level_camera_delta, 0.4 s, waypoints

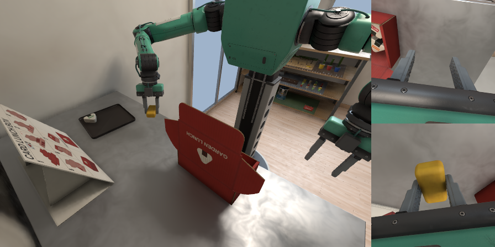R -153 450 668, 0 97 -26, 100 0 -2, 40. L 376 384 314, -24 97 -5, 70 13 -70, 60. Base. Camera 570, 0 62 79, 100 0 0

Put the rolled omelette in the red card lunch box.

R627480418499455500499 L500500500 B500500500
